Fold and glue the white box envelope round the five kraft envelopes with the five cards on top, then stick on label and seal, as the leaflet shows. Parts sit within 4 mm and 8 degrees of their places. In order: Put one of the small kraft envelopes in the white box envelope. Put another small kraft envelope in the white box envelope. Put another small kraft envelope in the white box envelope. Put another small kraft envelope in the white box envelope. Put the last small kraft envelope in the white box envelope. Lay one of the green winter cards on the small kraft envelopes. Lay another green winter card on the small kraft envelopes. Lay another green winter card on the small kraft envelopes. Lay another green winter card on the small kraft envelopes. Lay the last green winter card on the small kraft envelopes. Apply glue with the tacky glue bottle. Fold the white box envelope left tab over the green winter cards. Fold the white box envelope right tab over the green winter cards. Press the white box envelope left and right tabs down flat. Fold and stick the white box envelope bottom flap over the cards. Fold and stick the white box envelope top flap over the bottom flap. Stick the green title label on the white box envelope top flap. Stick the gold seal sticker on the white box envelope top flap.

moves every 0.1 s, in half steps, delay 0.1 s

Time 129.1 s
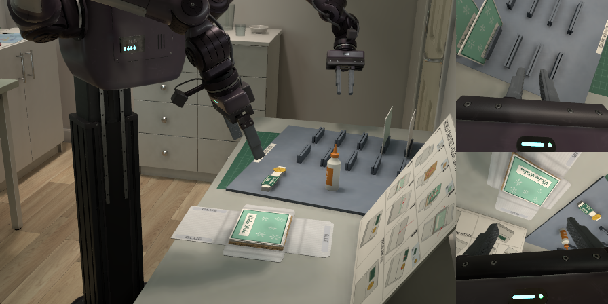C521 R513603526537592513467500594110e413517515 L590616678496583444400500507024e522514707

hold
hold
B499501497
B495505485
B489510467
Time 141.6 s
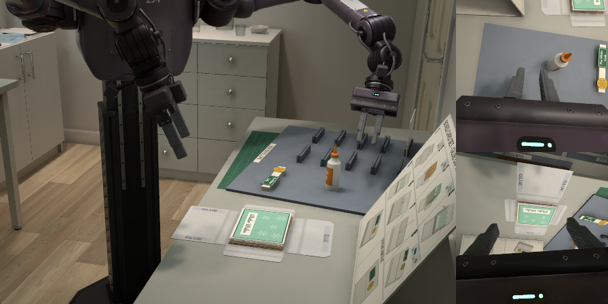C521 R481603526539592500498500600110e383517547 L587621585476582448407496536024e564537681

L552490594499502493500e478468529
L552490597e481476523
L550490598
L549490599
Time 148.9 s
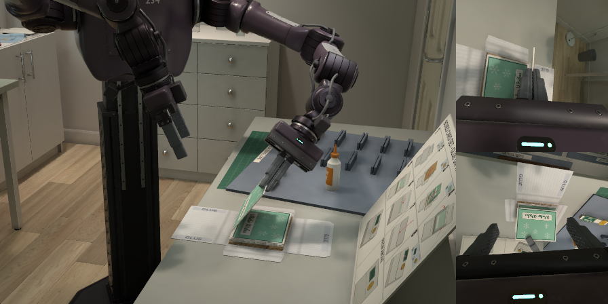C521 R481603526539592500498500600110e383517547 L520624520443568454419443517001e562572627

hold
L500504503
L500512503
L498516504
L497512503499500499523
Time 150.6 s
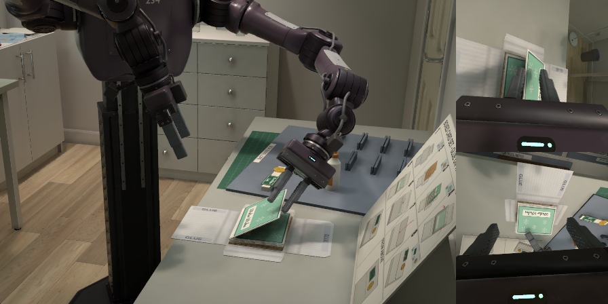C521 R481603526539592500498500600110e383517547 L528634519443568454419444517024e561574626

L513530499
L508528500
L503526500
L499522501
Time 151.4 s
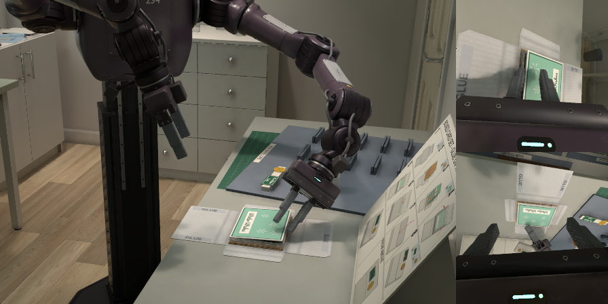C521 R481603526539592500498500600110e383517547 L530644518443568454419444517024e558577623

L504498502
L510494499
L511486498
L510482499
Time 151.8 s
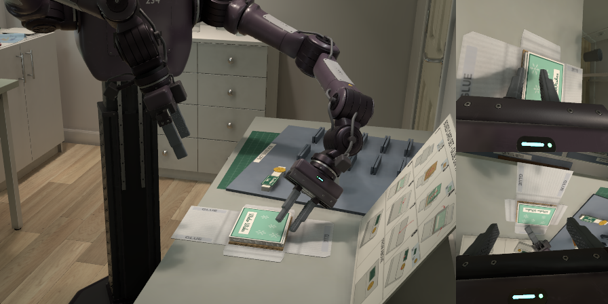C521 R481603526539592500498500600110e383517547 L532643518443568454419444517024e558576623

hold
hold
hold
L497496503
R497488500e504492499 L497486503e495488491
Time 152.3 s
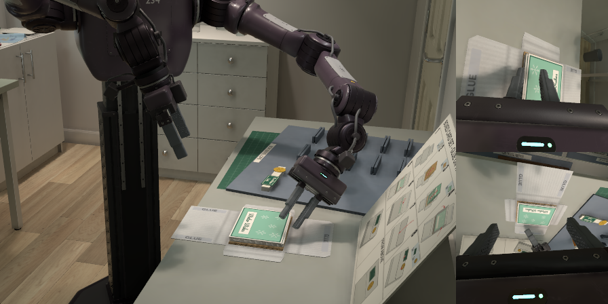C521 R481603526539592500498500600110e383517547 L533641518443568454419444517024e559575622

R496470501e504474499 L497470503e495472491
R497456503e504462499 L497458503e495460491
R497454503e506460497 L497454503e496456490
R497458503e506460497 L499456501e496458490
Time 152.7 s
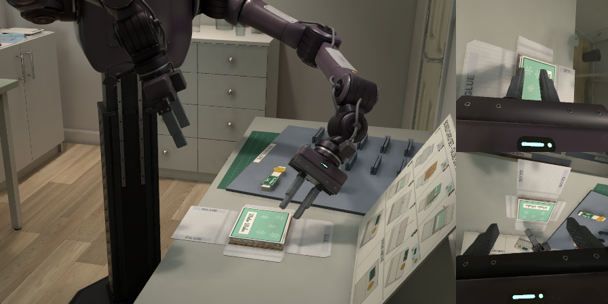C521 R481596526539592500498500600110e383511547 L533634518443568454419444517024e559570623

R499470501e507470499 L497468500e495468488
L496486501
hold
hold
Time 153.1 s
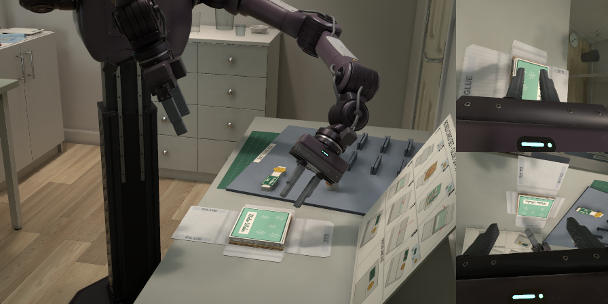C521 R481592526539592500498500600110e383505547 L533629518443568454419444517024e558563622

hold
hold
R494500514500502500500 L509490519
R492504524 L526484536
R492508532500504500500 L543476555
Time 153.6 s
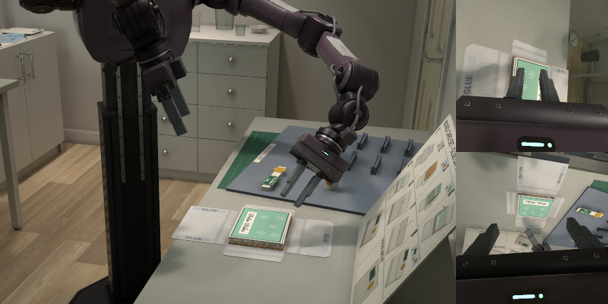C521 R480592527539592500499500600110e383505548 L534629519443568454419444517024e559563624

R492510538500504500500 L554468570499500501503
R490510545500504500500 L564464580492496497500
R488512549500506500500 L568464585482490492511
R487514553500506500500e496502498 L565468582471484486500
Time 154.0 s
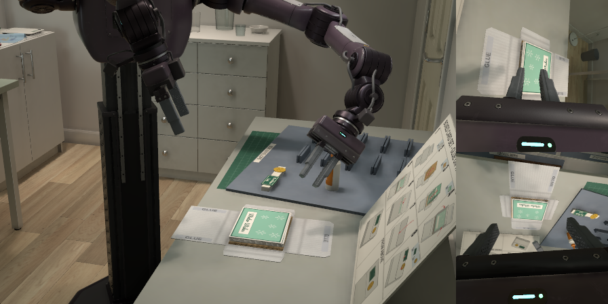C521 R479594535539592499502500600110e381506547 L546623533444567451418445517024e566559639

R487514553500506500500e499500499 L561468577462478483510
R487514550500506500500e501502499 L554470576460476480500
R488514549500506500500e503504497 L547472574460478477500
R488514546500506500500e503504497 L543476572460478477508
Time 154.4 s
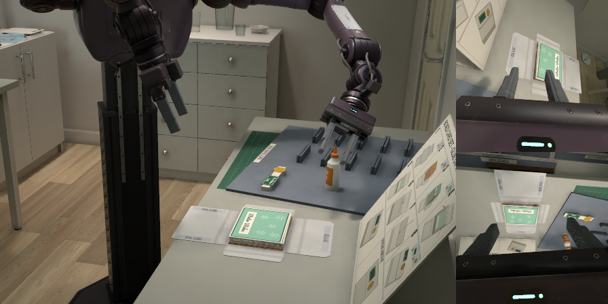C521 R477598546539592497507500600110e380506547 L560616551462558428410461516042e568543669

R490514545500506500500e506504497 L545478581458474476500e483432540
R490514545500506500500e509504497 L548480589457470474507
R490512545500504500500e509502497 L547478595459468473500
R490510539500504500500e509502497 L543482596461468473503
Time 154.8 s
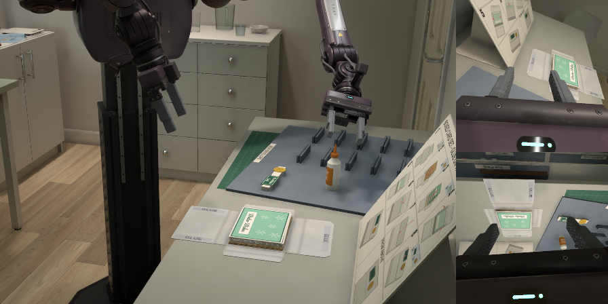C521 R475601556539592495512500599110e380507547 L570611568486538409402482507057e564526679

R492508532e509502497 L534484578468474478500
R493506525501502499500e509502497 L523490555478480482500
R495504515e507502499 L512496527488488490500
Re504502499
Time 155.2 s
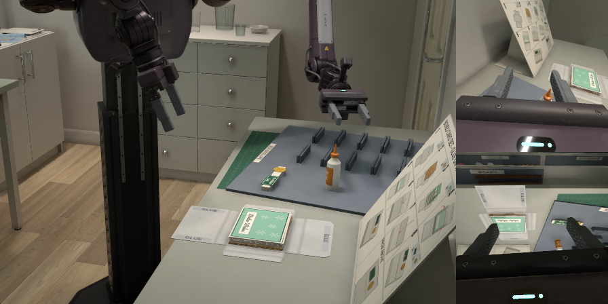C521 R474603563539592494514500599110e382507547 L578608585510517402401499490060e564526679

hold
hold
hold
B503496504
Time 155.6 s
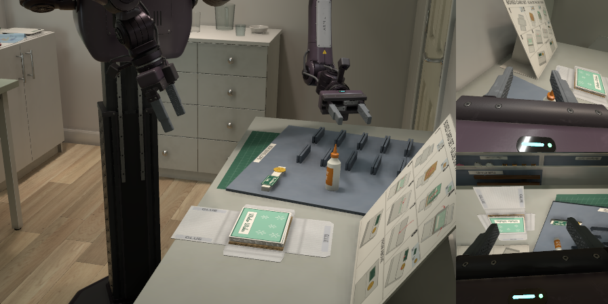C521 R473603564539592495514500599110e382507546 L578608586512515402401500488060e565528679

B508489512
B513481521
L493496496500500500500 B519474529
B525466537
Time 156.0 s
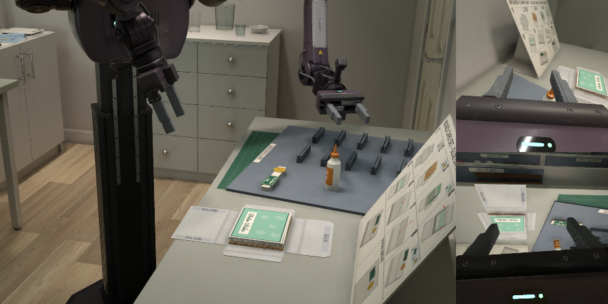C521 R474603560539592496510500600110e382507540 L577608587516515403401500483060e561528679

L497498500 B530460544
B533456550
B537452555
B539449558
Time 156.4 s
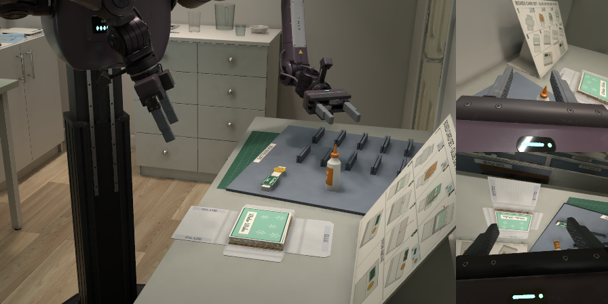C521 R473603547539592502496500600110e385507517 L572608588530515406405500470060e544528677

B541448560
B541447561
B541447561
B539449558
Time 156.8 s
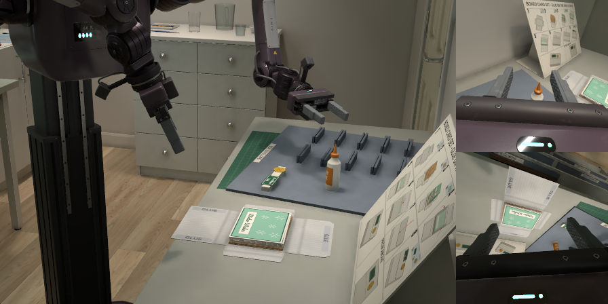C521 R477603530538592509477500597110e396507485 L566608589547515413412500453060e523528672

B537452555
B534456550
B530461545
B525467538
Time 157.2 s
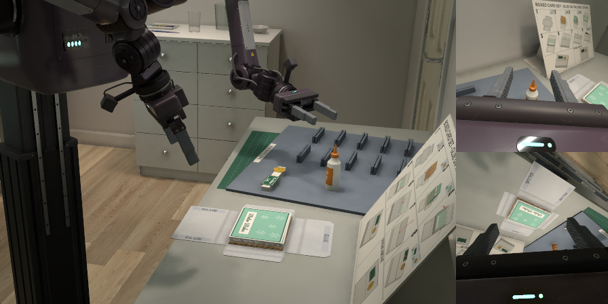C521 R482603516536592515462500592110e411507458 L561608589560515422421500439060e504528663

B519473530
B514481521
B508489513
hold
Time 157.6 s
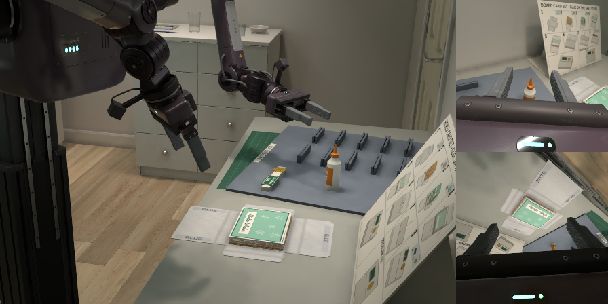C521 R485603510535592518454500589110e421507444 L558608589567515427426500433060e494528657

hold
hold
hold
hold
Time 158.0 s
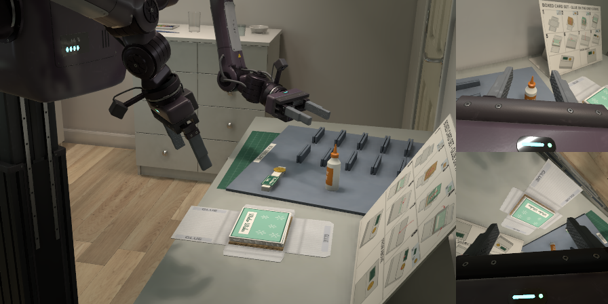C521 R486603511535592518454500589110e422507443 L558608590567515427426500432060e493528657

hold
hold
hold
hold
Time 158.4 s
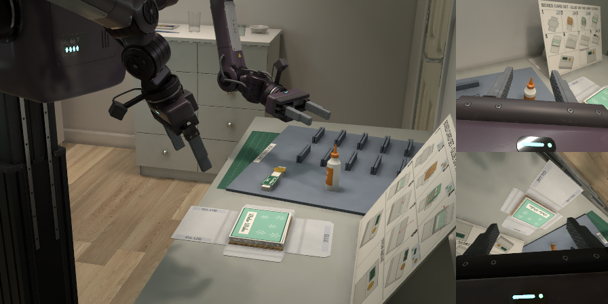C521 R486603510535592518454500589110e421507443 L558608589567515427426500432060e493528657

L497514500
L499532499
L500552500
L500568500
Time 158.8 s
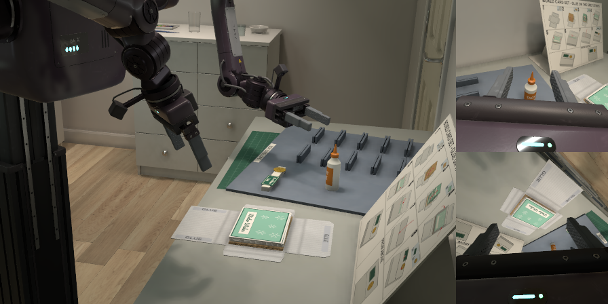C521 R486603510535592518454500589110e421507443 L558613589567515427426500432060e494531656

L500574500
L500572500
L499558501
L499540501
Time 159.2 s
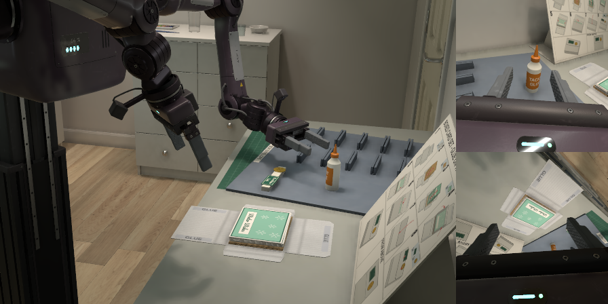C521 R486603510535592518454500589110e421507443 L559629589567515427426500433060e497546653

L499520499
hold
L497498500
hold
hold
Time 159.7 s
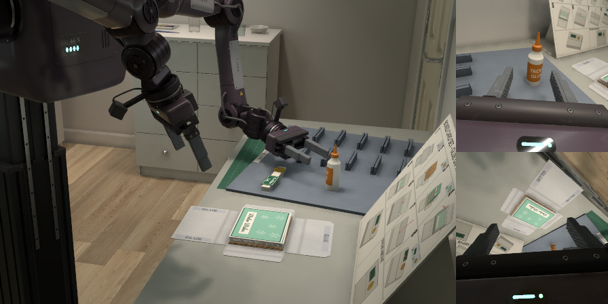C521 R486603510535592518454500589110e421507443 L559633589567515427426500432060e498552652

hold
L508504485
L517510468500502500500
L524514456
L531514452501500499497
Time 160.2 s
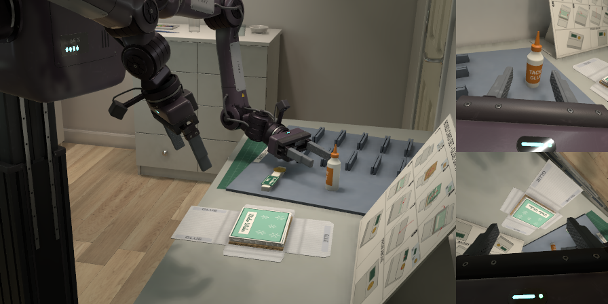C521 R486603510535592518454500589110e421507443 L561635586566515427426500433060e498553651

L533516453
L533512459500500500500
L527508467
L521504475
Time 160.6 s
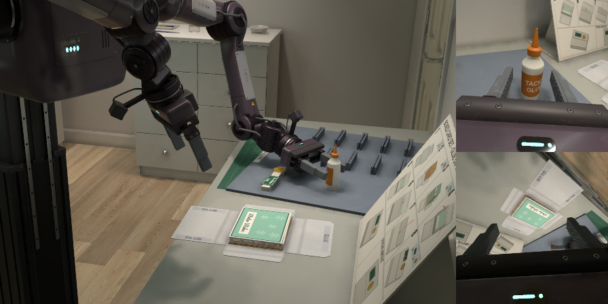C521 R486603510535592518454500589110e421507443 L569638576566515427426500433060e500560647

L509502486500500500497
L502498496
L497498500500500500497
hold
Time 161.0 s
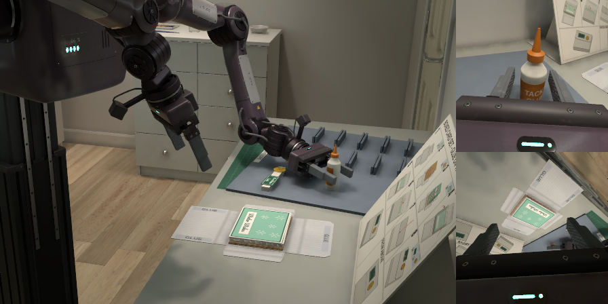C521 R486603510535592518454500589110e421507443 L572639573566515427426500433054e501562645

L497498500500500500497
hold
L497498500500500500497
hold
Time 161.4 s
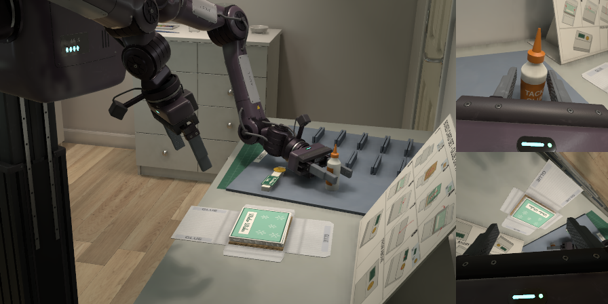C521 R486603510535592518454500589110e421507443 L572639573566515427426500433048e501562645

L497496500500500500497
hold
L497498500501500499497
hold
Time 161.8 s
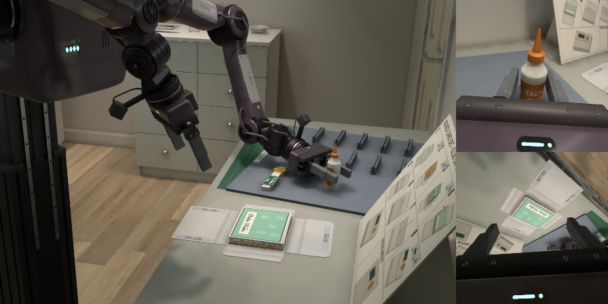C521 R486603510535592518454500589110e421507443 L572639573566515427426500433042e501562645

L499498499500500500497
hold
L496498498500500500497
hold
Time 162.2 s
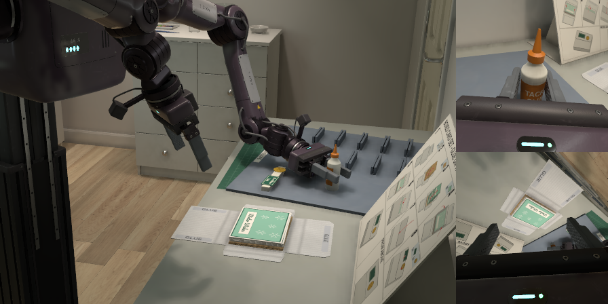C521 R486603510535592518454500589110e421507443 L572639573566515427426500433036e501562645

L497498500500500500497
hold
L497496500499500499497
hold
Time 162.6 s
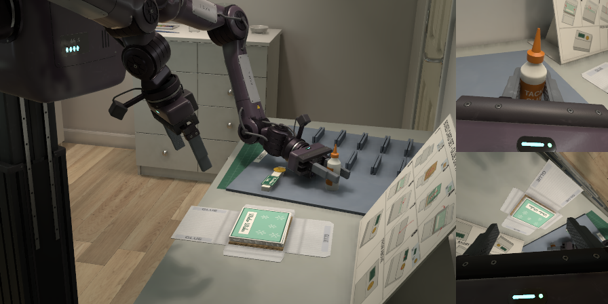C521 R486603510535592518454500589110e421507443 L572639573566515427426500433031e501562645

L497498500
hold
hold
L497476500
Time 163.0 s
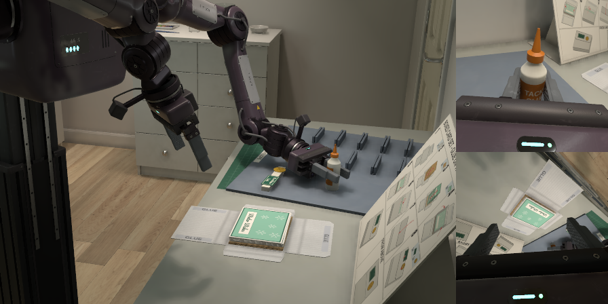C521 R486603510535592518454500589110e421507443 L572639573566515427426500433031e501562645

L497458497500500503500
L495466486491502517500
L488486473480504535500
L486498458474504551500
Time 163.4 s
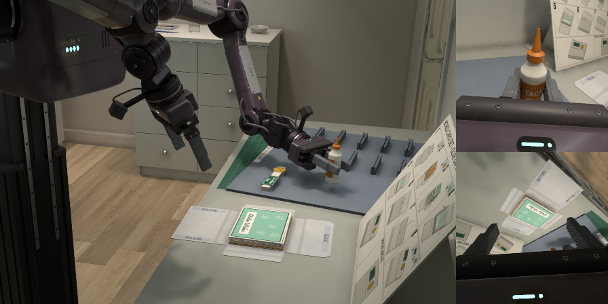C521 R486603510535592518454500589110e421507443 L571634571564517425426490434031e501557648

L483500450471504563500
L479504445469502570500
L479502445472500573500
L481504447475500573500
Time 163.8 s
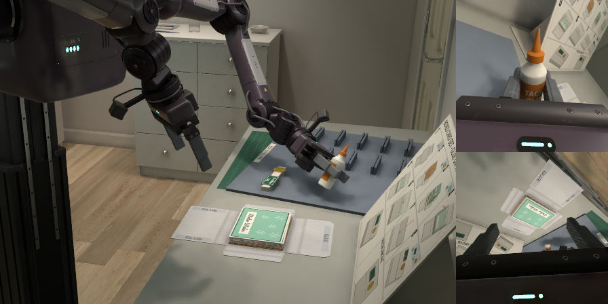C521 R486603510535592518454500589110e421507443 L568635560552527419441442443031e501554648

L481502447476498574500
L481504447480494576500
L481502447485492574500e515504484
L478504447487490575500e518504481
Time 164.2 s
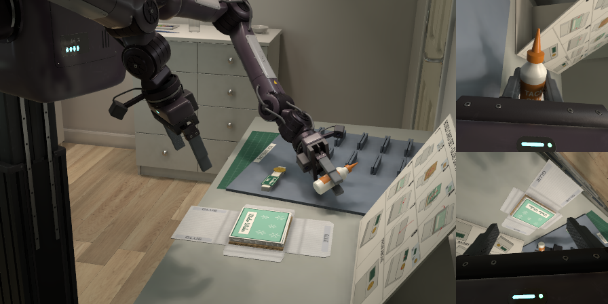C521 R486603510535592518454500589110e421507443 L565636548536538415486412455031e503554647

L479504448492488576500
L479504448493488578500
L479500448494488576500
L481502450499486575500
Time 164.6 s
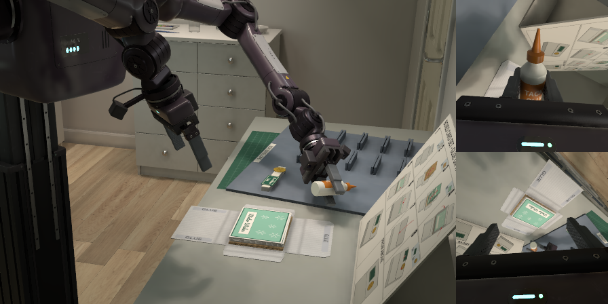C521 R486603510535592518454500589110e421507443 L560637536518547414541417463031e506555642

L479500448502484575500
L478502450507482575500
L481502450511480574500
L481500453512480568500
